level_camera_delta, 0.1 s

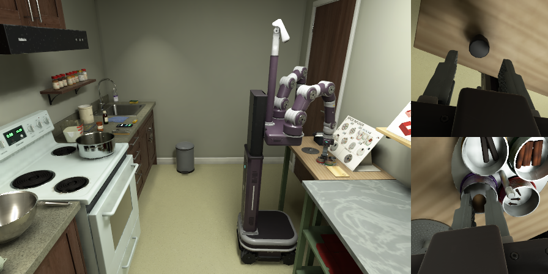R 858 761 1678, 0 100 0, -46 0 -89, 17. L 760 724 2051, 0 100 0, 25 0 -97, 54. Base. Camera 808, 0 35 94, 100 0 0

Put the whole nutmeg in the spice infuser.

R501502500500500500515 L500500500 B500500500
